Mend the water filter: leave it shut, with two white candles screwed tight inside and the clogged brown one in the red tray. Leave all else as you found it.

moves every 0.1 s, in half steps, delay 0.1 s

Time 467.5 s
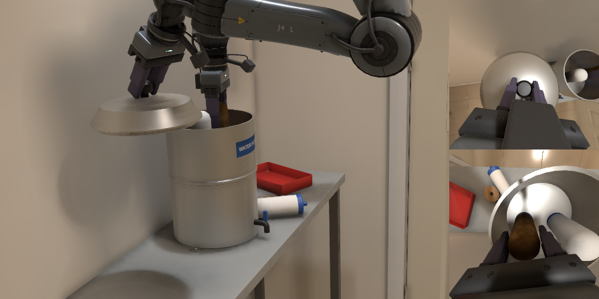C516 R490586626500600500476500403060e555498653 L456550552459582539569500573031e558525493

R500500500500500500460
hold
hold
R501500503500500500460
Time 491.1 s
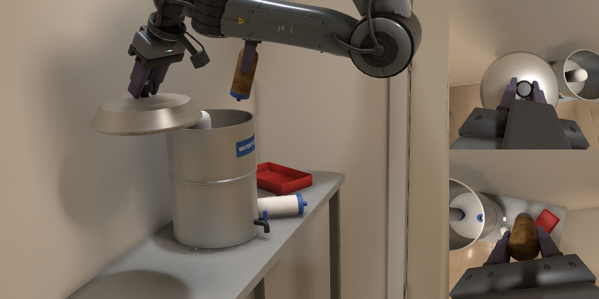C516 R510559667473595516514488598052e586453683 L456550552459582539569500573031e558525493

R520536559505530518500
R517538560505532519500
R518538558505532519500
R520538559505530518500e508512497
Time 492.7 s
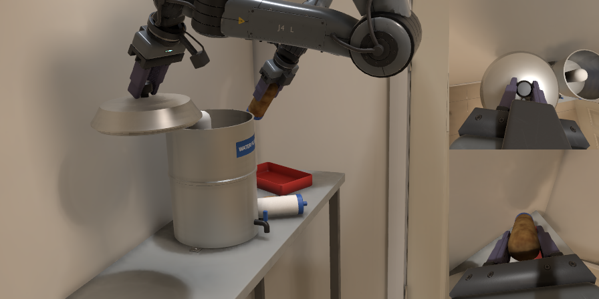C516 R523586707461577551579500561052e593467680 L456550552459582539569500573031e558525493

R500498500
hold
R499504502e497504501 L500506500e501506498
R500518500e497518501 L500518500e501520498
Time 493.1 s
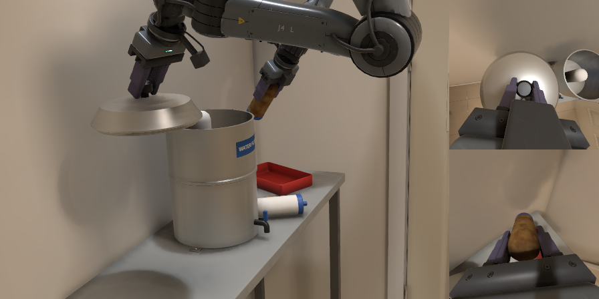C516 R523586707461576551580500561052e593467680 L456550552459582539569500573031e558525493

R498532499e500532500 L500530500e502534501
R500542500e500542500 L500540500e502540501
R499550502e496548498 L500550500e502540496
R500546500e496544498 L500548500e502540496
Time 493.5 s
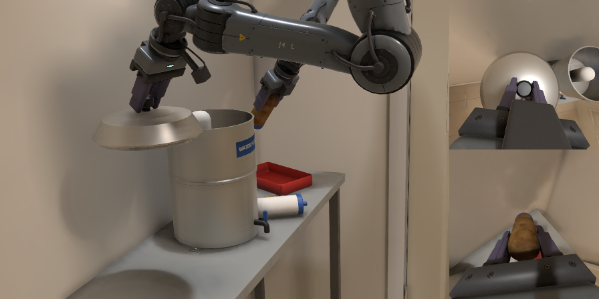C516 R523594707461576551580500561052e593474680 L456558552459582539569500573031e558531493

R499538497e500538500 L500538500e502540501
R499536502e502538501 L499536502e502540501
R500538500e502538501 L499536502e500540500
R501540498e500540500 L500540500e501540498
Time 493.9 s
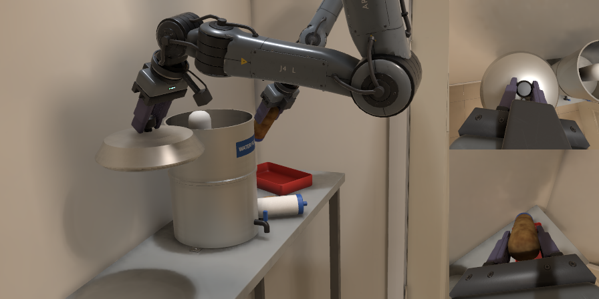C516 R523604707461576551580500561052e592484680 L456568552459582539569500573031e558540492

R500538500e500540500 L500538500e502540501
R499538502e502540501 L500538500e502540501
R499536502e502540501 L500536500e500540500
R500538500e502538501 L498538499e500540500
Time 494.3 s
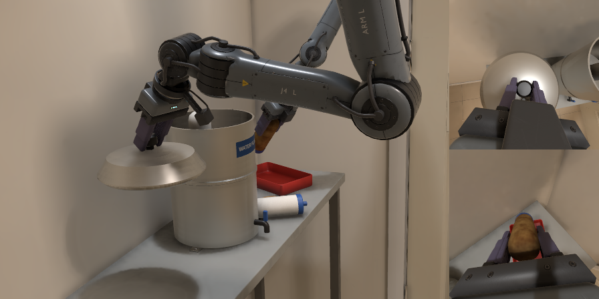C516 R523613707461576551580500561052e592493680 L456577552459582539569500573031e558549492

R500536500e502538501 L498536499e501540503
R500528500e507532503 L499526502e500540504
R499514502e507520503 L499512502e499528502
hold
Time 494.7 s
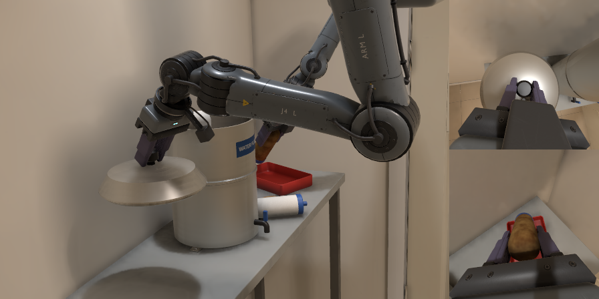C516 R523620707461577551579500561052e593501680 L456584552459582539569500573031e558558493

L500500500
hold
hold
R500498500
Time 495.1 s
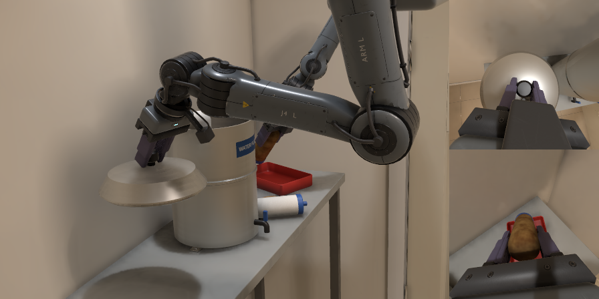C516 R523620707461576551579500561052e593502680 L456584552459582539569500573031e558559493

R500506500
R497522501500502500500
R498538499
R496548498500502500500
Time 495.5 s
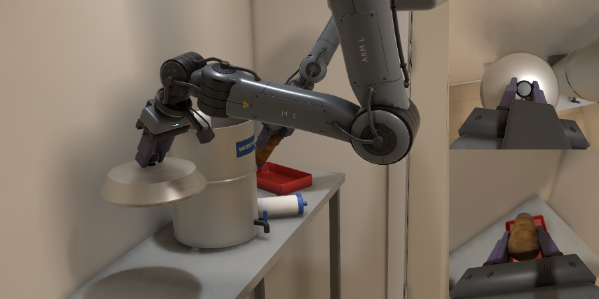C516 R523624707461577551580500560052e592503680 L456584552459582539569500573031e558559493

R502548495
R510538482502502501500
R519530476
R524532469
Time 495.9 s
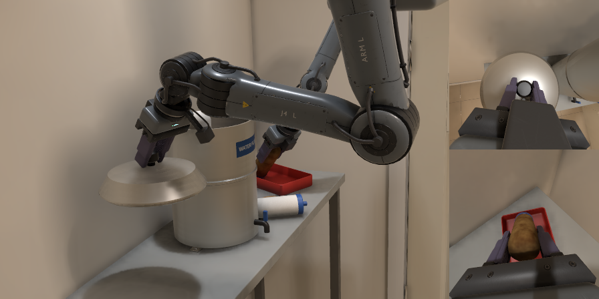C516 R524633705461575553581500559052e587510677 L456584552459582539569500573031e558559493

R524538469
R523546467
R519542476
R514540482
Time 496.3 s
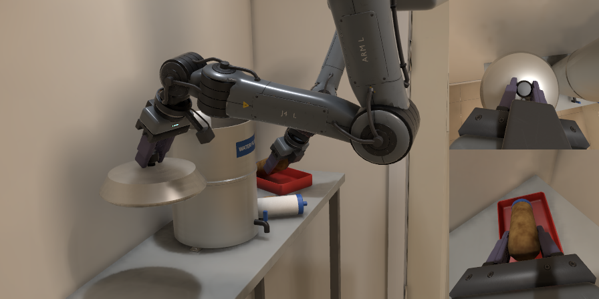C516 R528640699461575553581500559053e586515674 L456584552459582539569500573031e558559493

R513536486
R509532489
R507524490497500497513
R502512495
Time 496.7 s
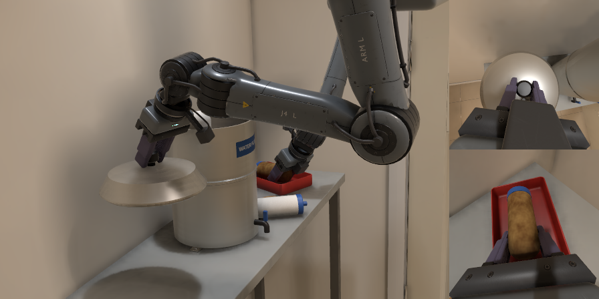C516 R531647696461575553581500559053e584521671 L456584552459582539569500573031e558559493

hold
hold
hold
hold
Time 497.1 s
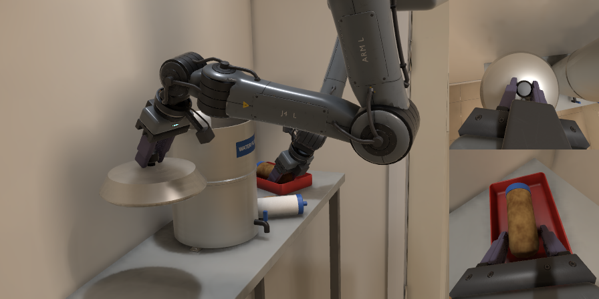C516 R531648696462576553581500559066e584522670 L456584552459582539569500573031e558559493

hold
hold
R500484500498498499497
R500466500497494497497e510462522
R500446500495490491500e517444531
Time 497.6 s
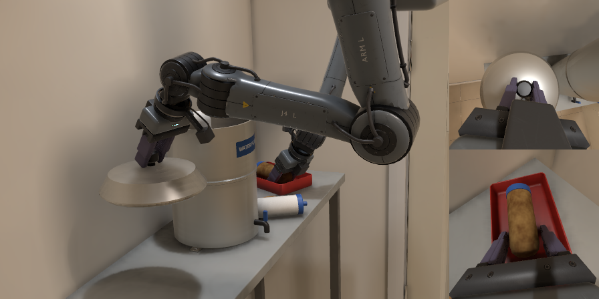C516 R531647695462577552580500559066e585521671 L456584552459582539569500573031e558559493

R499432493492486488500e530432535
R500436476489482486500e536436529
R502452461488476484500e526446520
R502470451486474481500
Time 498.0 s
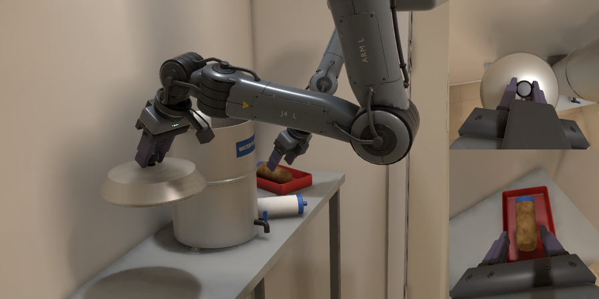C516 R531634693464582543574497567063e590507678 L456584552459582539569500573031e558559493

R502482446486474481500
R501492444486474481500
R500498439486474481500
R500498439486474481500
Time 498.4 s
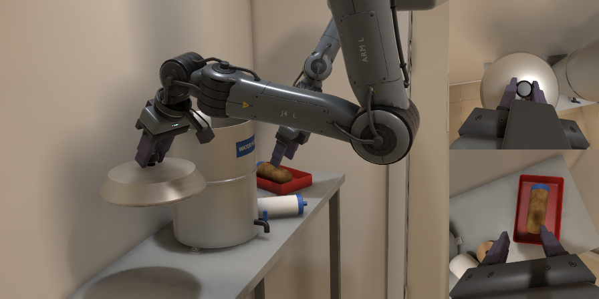C516 R532629682469591528558495581063e592501680 L456584552459582539569500573031e558559493

R502498440485474480500
R504498441485474480500
R504498441486474481500
R504496441486474481500
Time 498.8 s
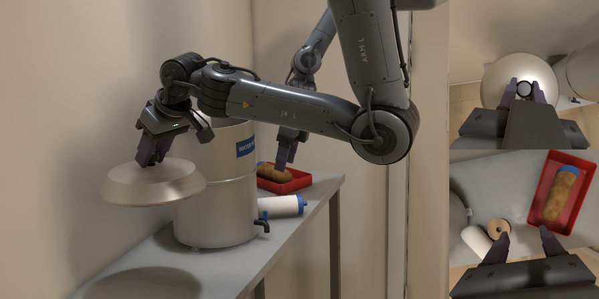C516 R533628668479597513540497592063e588500681 L456584552459582539569500573031e558559493

R502496440486474481500
R503498443486474481500e456500496
R502500444486474481500e450502494
R502502451486474481500e448506490
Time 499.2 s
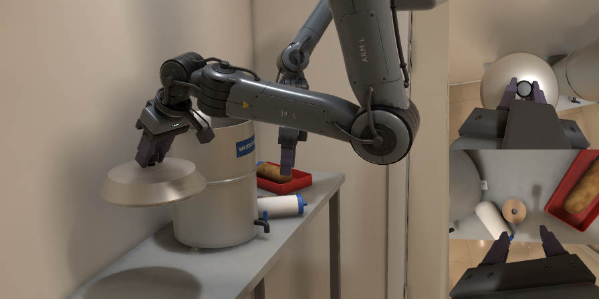C516 R534628655492600500520502598063e581500680 L456584552459582539569500573031e558559493

R498506454486474481500
R497512457486474481500
R495516461486476481500
R495518472488478482500
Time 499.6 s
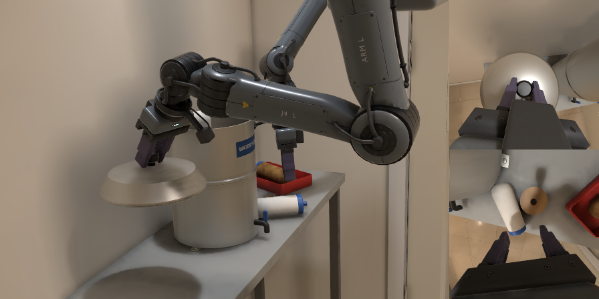C516 R534629645507599490501510599063e569502677 L456584552459582539569500573031e558559493

R493518482490482487500
R496510489494490493500
hold
hold
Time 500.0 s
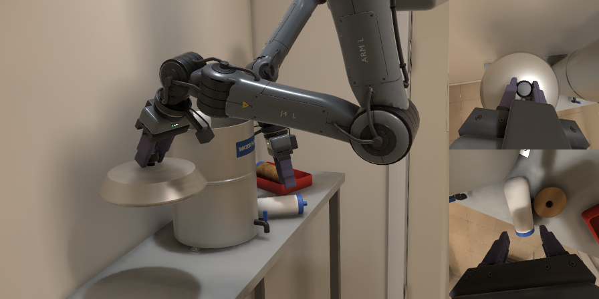C516 R532632640519597484490518598063e559506672 L455584552459582539569500573031e558559493

R499500502
R498504499500500500497
R502518496
R507534494499500502500e504526491
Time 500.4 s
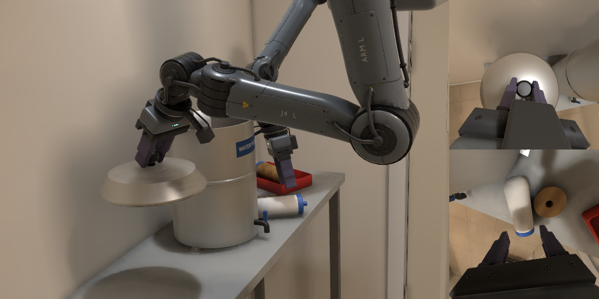C516 R533633640519597484489518598063e559506672 L456584552459582539569500573031e558559493

R509548493e511542485
R510556491497500501500
R508550491
R504538491499502502500
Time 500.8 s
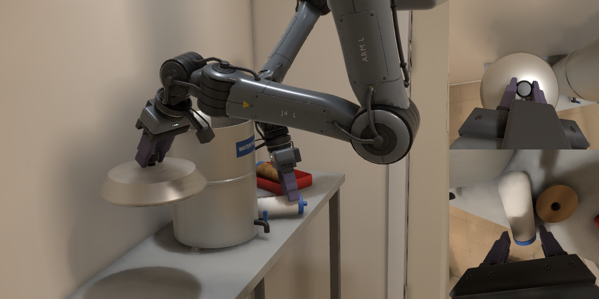C516 R535643638519597483489519598060e560514669 L456584552459582539569500573031e558559493

R496522489499508502500
R488508488500516500500
R486502487502518501500
R486500487502516501500
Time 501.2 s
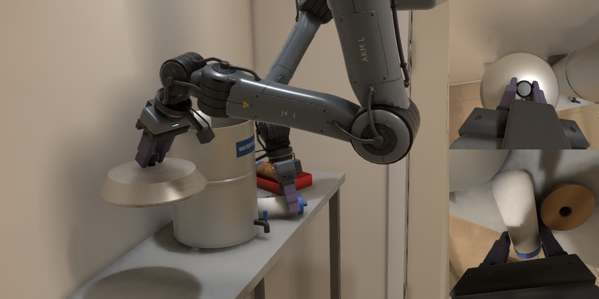C516 R534648636517597481496520598060e559518666 L456584552459582539569500573031e558559493

R492498492500510500500
hold
hold
R500500500500500500460
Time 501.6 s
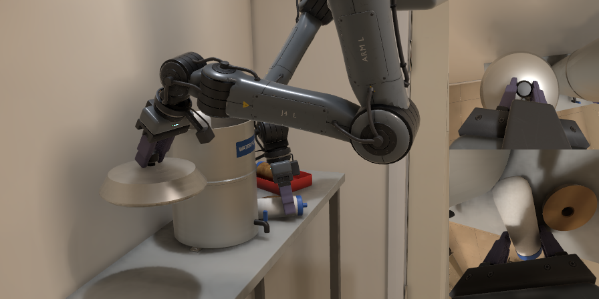C516 R532648634515597481503519598060e560519666 L456584552459582539569500573031e558559493

R500500500500500500460
R500500500500500500460
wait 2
R498500499500500500460
R498500499500500500490
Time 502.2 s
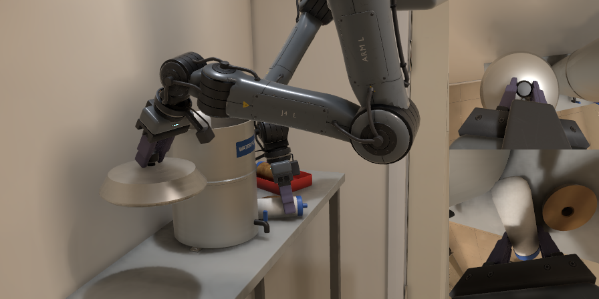C516 R532648634515597481503519598052e560519666 L456584552459582539569500573031e558559493

R498500499500500500490
R498500499500500500490
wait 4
R504484502500500504500
R511468505501500512500
R518452510503502519500
R515444511503504523500
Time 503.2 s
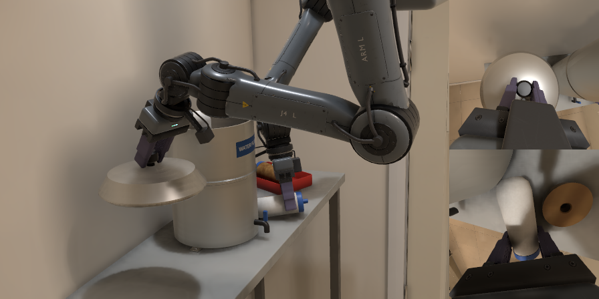C516 R533645635512598482502518598052e563516669 L455584552459582539569500573031e558559493

R503452512502504529500
R490468513505504533500
R485478513505504533500
R482484512504504535500
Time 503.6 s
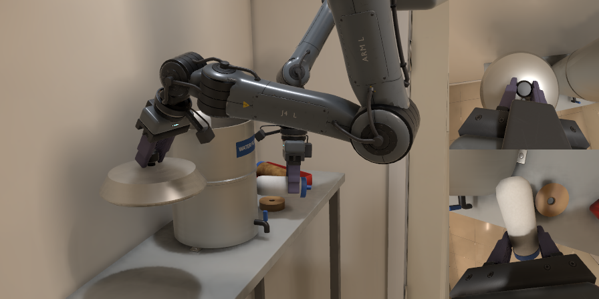C516 R534635637490598485502515599051e579508677 L456584552459582539569500573031e558559493

R483486514504504535500
R485486515506504535500
R485486515506506535500
R485486513504506535500
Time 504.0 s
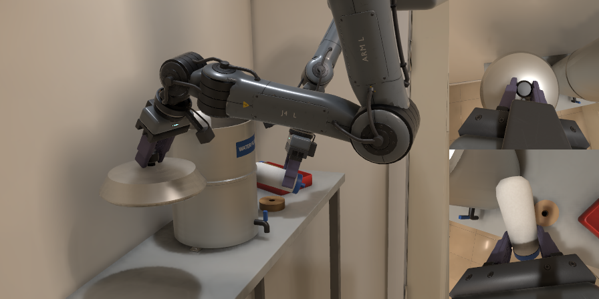C516 R531632640465593489501512599051e591506678 L456584552459582539569500573031e558559493

R485486513504504535500
R487488514506504535500
R488488512506504535500
R488488512506504535500e503528488
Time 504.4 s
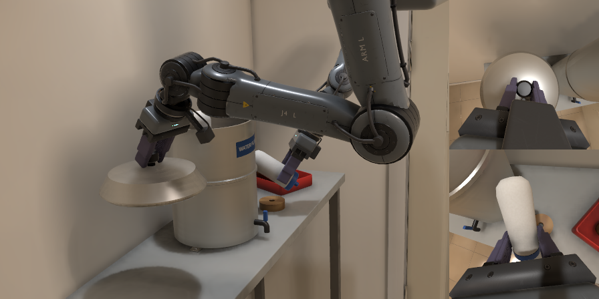C516 R527629643442581494502508600051e598509677 L456584552459582539569500573031e558559493

R488490512506504535500
R490490513504504535500
R491492511504504535500
R490494513506504535500
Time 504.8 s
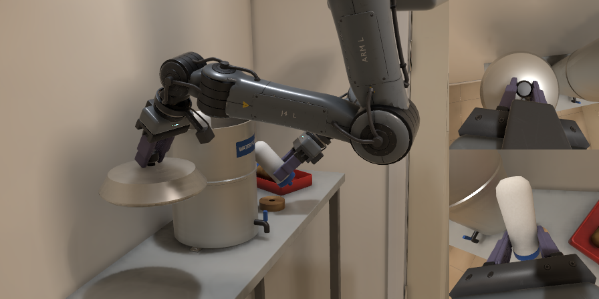C516 R525626646423563499504505600051e599515674 L456584552459582539569500573031e558559493

R488498512506506535500
R487504514506506535500
R485510515506504535500
R482514516505504533500
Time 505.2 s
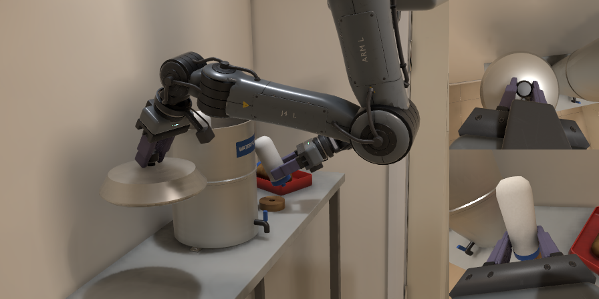C516 R523626649409541505506502600051e598528666 L456584552459582539569500573031e558559493

R482518516504504530500
R485522515505504528500
R492526509503504519500e500568406
R499526502e502542431
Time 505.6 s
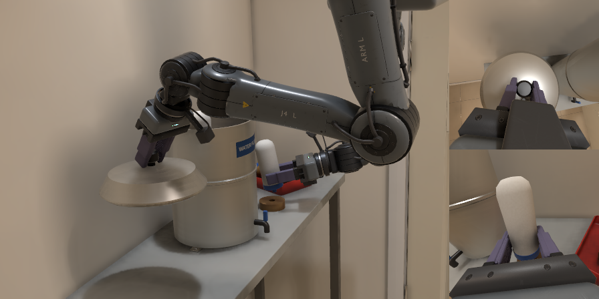C516 R519630653402517508508500600051e596546648 L456584552459582539569500573031e558559493

R503516503e500520465
Re499506488
hold
R497500501
